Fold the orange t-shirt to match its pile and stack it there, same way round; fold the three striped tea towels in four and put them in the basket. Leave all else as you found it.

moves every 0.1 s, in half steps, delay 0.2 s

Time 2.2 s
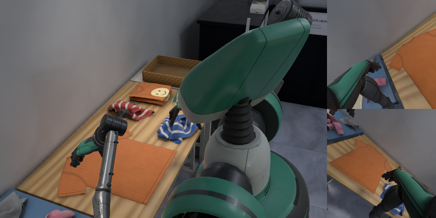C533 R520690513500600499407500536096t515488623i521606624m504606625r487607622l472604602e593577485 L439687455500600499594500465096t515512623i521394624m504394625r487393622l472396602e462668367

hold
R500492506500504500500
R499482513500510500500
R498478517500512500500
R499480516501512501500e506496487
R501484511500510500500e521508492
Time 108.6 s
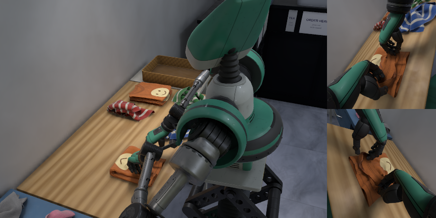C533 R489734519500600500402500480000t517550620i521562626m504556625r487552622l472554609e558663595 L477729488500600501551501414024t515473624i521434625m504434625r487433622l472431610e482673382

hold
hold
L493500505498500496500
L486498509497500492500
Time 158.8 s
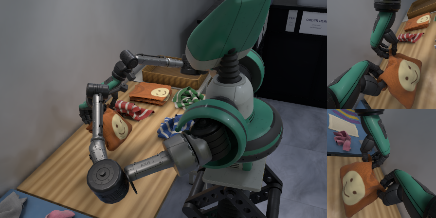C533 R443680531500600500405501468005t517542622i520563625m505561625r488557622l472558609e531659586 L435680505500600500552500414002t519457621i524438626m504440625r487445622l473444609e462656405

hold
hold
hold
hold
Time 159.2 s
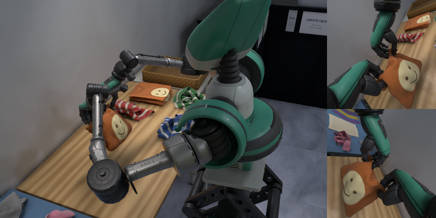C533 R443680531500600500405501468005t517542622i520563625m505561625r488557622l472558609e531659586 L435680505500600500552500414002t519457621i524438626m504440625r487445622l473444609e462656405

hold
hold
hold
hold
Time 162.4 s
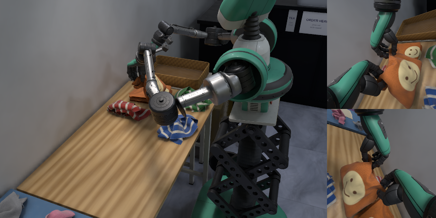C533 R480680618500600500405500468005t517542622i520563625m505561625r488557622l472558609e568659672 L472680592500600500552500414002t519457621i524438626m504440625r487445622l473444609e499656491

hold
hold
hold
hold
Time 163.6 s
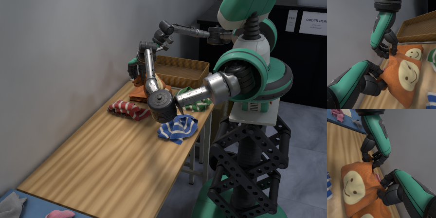C533 R480681626499600501406499467005t517542622i520563625m505561625r488557622l472558609e574660676 L472681601498600501552502415002t519456621i524438626m504440625r487445622l473444609e498657500

R503508554502500504500 L503508554
R503508554502498504500 L503508554502498504500
R503508554502498504500 L504508552503498505500
R503508554502500504500 L504508552
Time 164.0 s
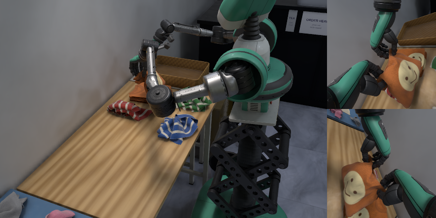C533 R480683638496600502406497466005t517542622i520563625m505561625r488557622l472558609e580660678 L472683613496600501553503415002t519456621i524438626m504440625r487445622l473444609e497658511

R503508554502500504500 L504508552502500504500
R503510554502500504500 L503508554502500504500
R503508554502500504500 L503508554502498504500e505494545
R503508554502498504500m500490496 L503508554503498505500e507492544
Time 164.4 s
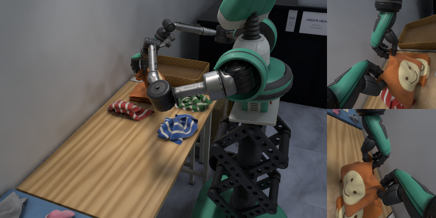C533 R481685650493600503406494466005t517542622i520563625m505561625r488557622l472558609e585659680 L473685624493600502553506415002t519456621i524438626m504440625r487445622l473444609e498658521

R503508554502498504500 L504508552
R503508554502500504500i500479492 L504508552503500503500
R504510552502500504500 L504510552502500504500
R503508548 L503508548502498504500
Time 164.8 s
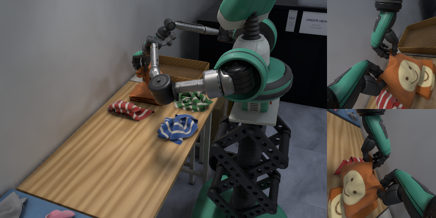C533 R481687661490599504407492464005t517542622i519563625m504561625r488557622l472558609e589659682 L473687636490599503554508416002t519456621i524438626m504440625r487445622l473444609e500657532

R501506541500500503500i501478492r500498500 L502506542503498503500
R502504531503500503500 L502504531503500503500m500511495
R503502521e507492504 L501502520
hold
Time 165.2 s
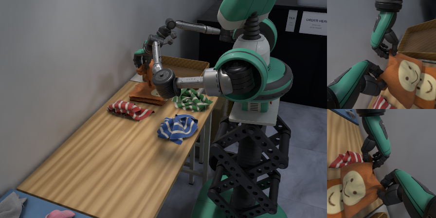C533 R481689671487599504407490464004t517542622i519563626m504561625r488557622l472558609e591659682 L473689646488599504554510416002t519456621i524438626m504440625r487445622l473444609e503656540

R500500503t503527486 L501498501l500501500
Li496522491
hold
Rl500499500
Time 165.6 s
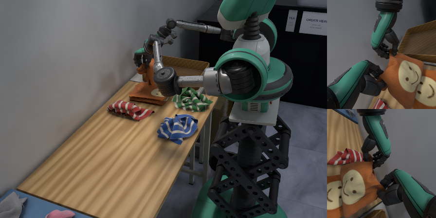C533 R481690673487599505407490464004t517542622i519563626m504561625r488557622l472558609e591658683 L473689648487599505554511416002t519456621i524438626m504440625r487445622l473444609e503656541

Rm500490496
R500498497
R500496497r500498499
Rt502528485i501477491
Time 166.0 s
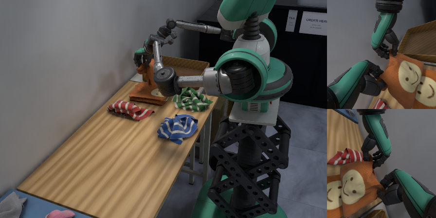C533 R481690673487599505407490464004t517542622i519563626m503561625r488557622l472557609e591658683 L473689648487599505554511416002t519456621i524438626m504440625r487445622l473445609e503656541

hold
hold
Rm501489495
Rt501528485
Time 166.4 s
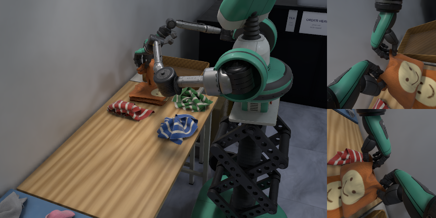C533 R481689673487599505407490464004t519542622i523563626m503560625r487556622l472557609e591658683 L473689648487599505554511416002t519456621i524438626m504440625r487445622l473445609e503656541

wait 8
R504504498499498501500 L504504498
R508510497 L507510498
R512516495 L512516495
R515520492 L515520492
R518522492 L517522493
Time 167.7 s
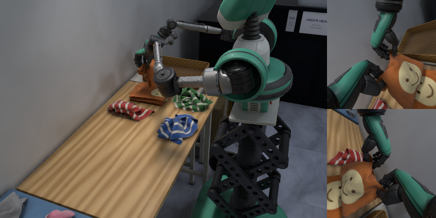C533 R482691673486599505408489463004t519542622i523563626m503560625r487556622l472557609e593659683 L474691648487599505554511416002t519456621i524438626m504440625r487445622l473445609e503657540

R518520492 L517520493
R517522493 L517520493
R517522493 L515522492
R515522495499500499500 L514522494
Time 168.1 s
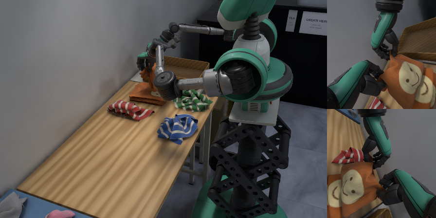C533 R486696671486599505408489464004t519542622i523563626m503560625r487556622l472557609e597659683 L478696646487599505554511416002t519456621i524438626m504440625r487445622l473445609e504661538

R511522497 L512522495
R501522499501500501500 L504522498500500503500
R493520502502500504500 L493520502502500504500
R488520505502500507500 L485520505503498505500e501502501
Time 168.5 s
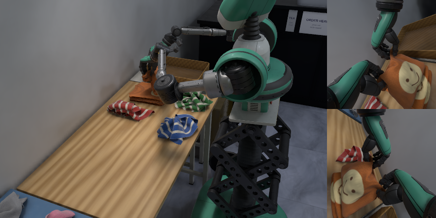C533 R488701670487599504407489464004t519542622i523563626m503560625r487556622l472557609e600660683 L480701645487599505554511416002t519456621i524438626m504440625r487445622l473445609e504663537

R483522507 L483522507503500505500
R483522507503500505500 L483520507503500505500
R483520507503500505500 L483520507503500505500
R485522508503500505500 L485522508502500507500
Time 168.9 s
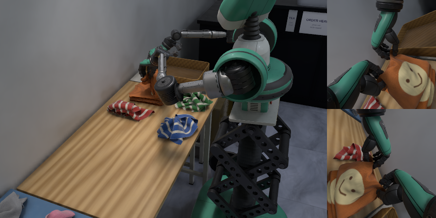C533 R485706671482598506408486463004t519542622i523563626m503560625r487556622l472557609e598662682 L477706646482598507553515417002t518456621i524438626m504440625r487445622l473445609e505664537

R485522505503500505500 L486522506
R486524504503500505500 L486522504502500504500
R486522504502500507500 L485522505503500505500
R486522506 L485524505503500505500
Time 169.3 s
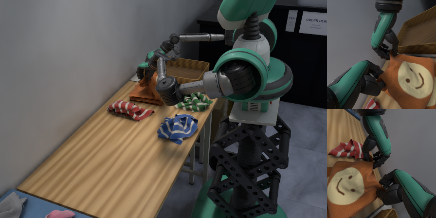C533 R481710673479597508409483463004t519542622i523563626m503560625r487556622l472557609e596665681 L474710648479598507553517417002t518456621i524438626m504440625r487445622l473445609e506666539

R488524505502500504500 L488524505503500505500t501474486
R488524505503500505500 L488524505503500505500
R488524505503500505500 L488524505503500505500
R488524505502500504500 L490524505502500504500
